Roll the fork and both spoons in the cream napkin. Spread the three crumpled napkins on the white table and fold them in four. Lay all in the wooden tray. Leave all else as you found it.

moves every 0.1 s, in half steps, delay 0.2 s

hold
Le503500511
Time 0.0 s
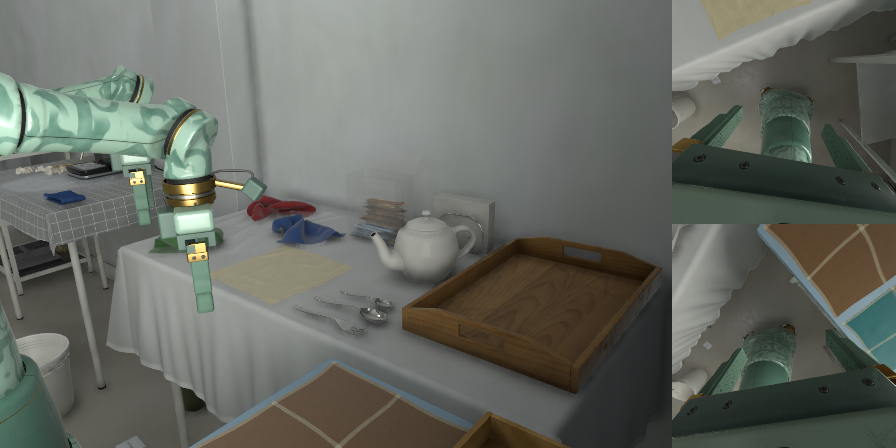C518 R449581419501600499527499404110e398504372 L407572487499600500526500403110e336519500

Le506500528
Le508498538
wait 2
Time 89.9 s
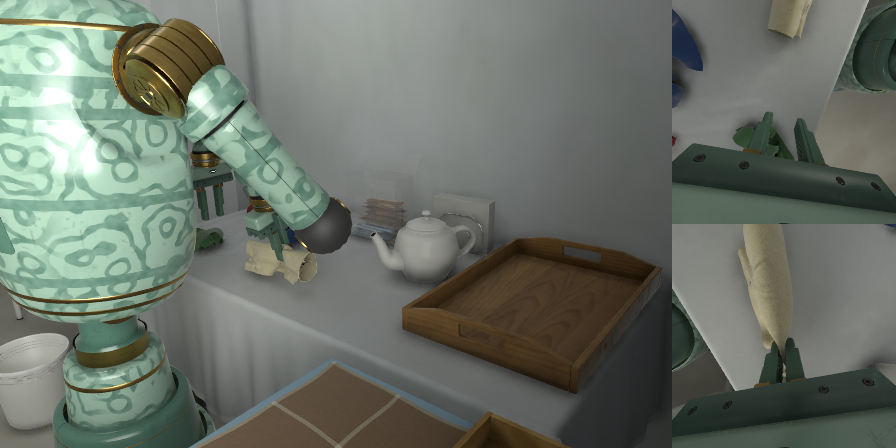C518 R466611524518596520567473569006e489569452 L418598563500600500431499428031e349546585

R534496455512500487500
R537496455512500487500
R537498453512500487500
R537498453512500487500
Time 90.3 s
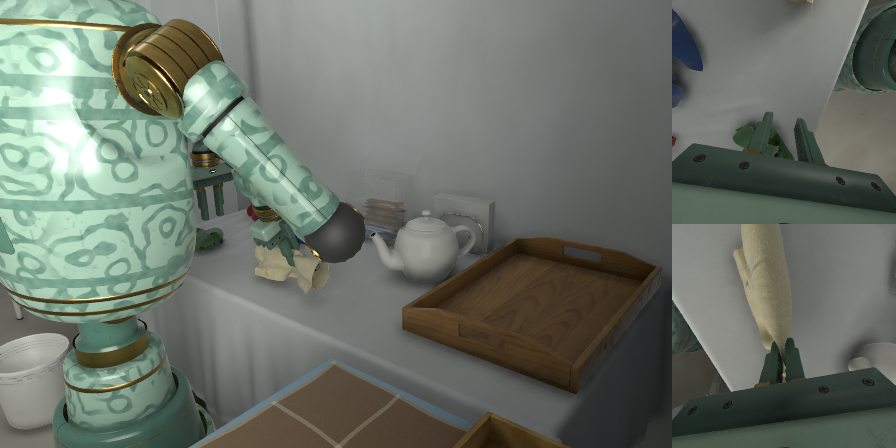C518 R473610515527592529564461566006e494567439 L418598563500600500431499428031e349546585

R536498454512500487500
R537498455512500487500
R533498457511500488500
R530498460510500490500
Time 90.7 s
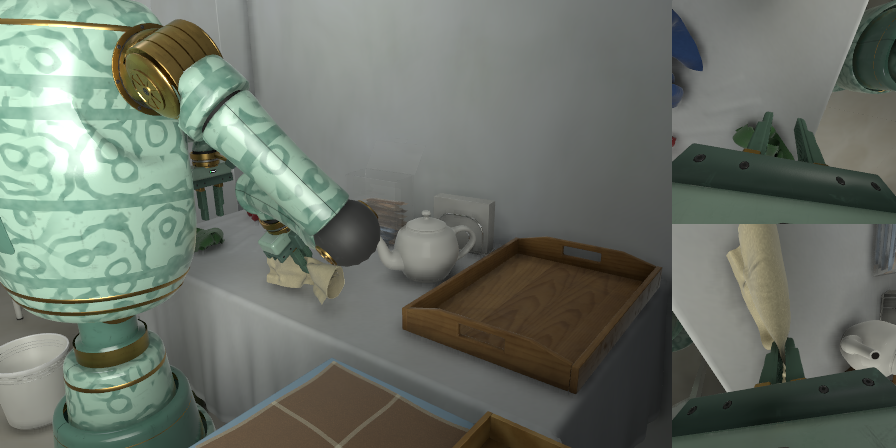C518 R481610505535586537559449562006e498563425 L418598563500600500431499428031e349546585

R527498463510500493500
R526498467508500491500
R523498473507500493500
R519500477506502494500
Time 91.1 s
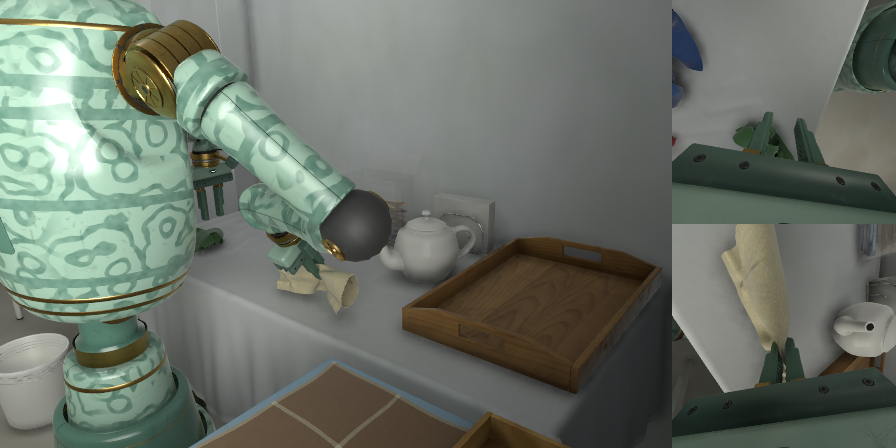C518 R488609497541580543555440558006e501556413 L418598563500600500431499428031e349546585

R512500484504502496500
R507498490503500497500
R503498494501500499506
hold
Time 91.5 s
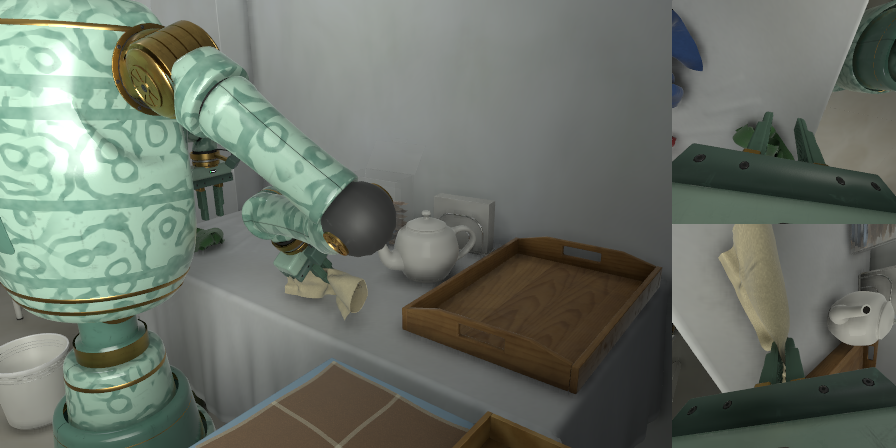C518 R491609493544577546553436555006e502552407 L418598563500600500431499428031e349546585

hold
hold
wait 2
R504500501501500499500
R509504503503500497500
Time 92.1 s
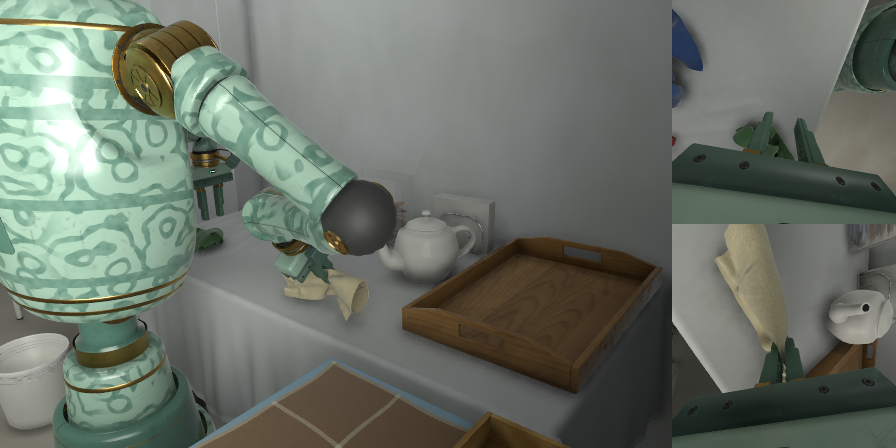C518 R492609492545577546553436555006e502552406 L418598563500600500431499428031e349546585

R514506505504498496500
R520508508507498493500
R523512508507500493500
R521514507507500493500
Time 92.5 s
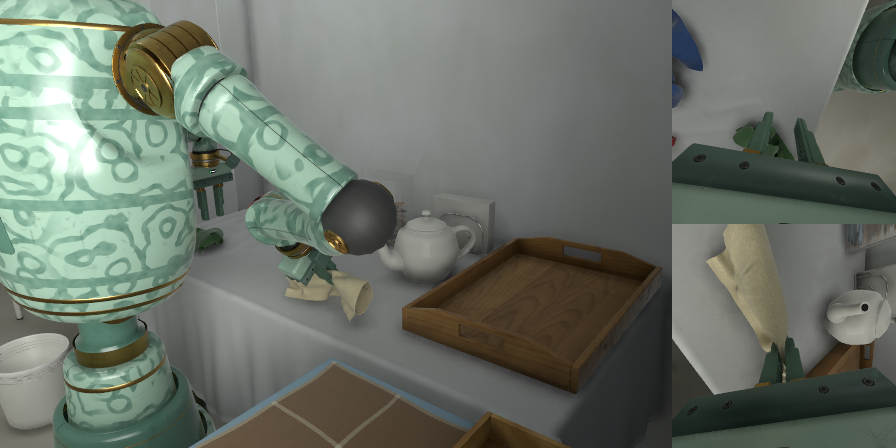C518 R494610493546574548551433554006e502551406 L418598563500600500431499428031e349546585

R518512504507500493500
R514512500506500494500
R507510496506500497500
R501510493506500497500
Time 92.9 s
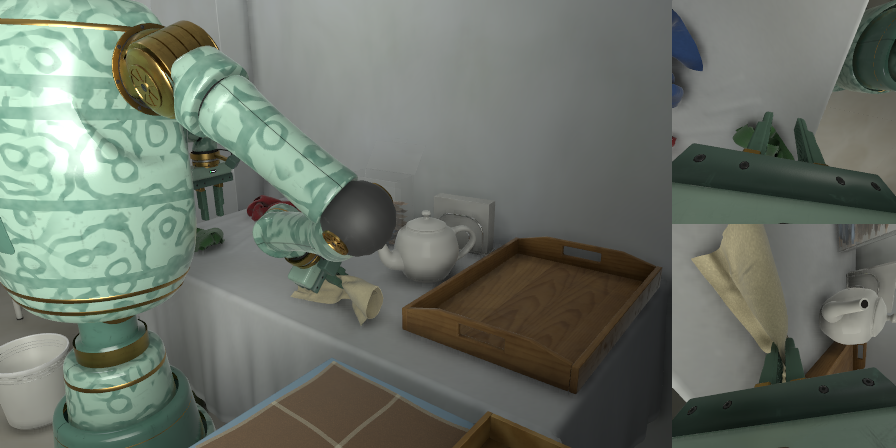C518 R499613494550569552548428550006e502552405 L418598563500600500431499428031e349546585

R497510489504500496500
R494512486
R494510483503500497500
R491510483
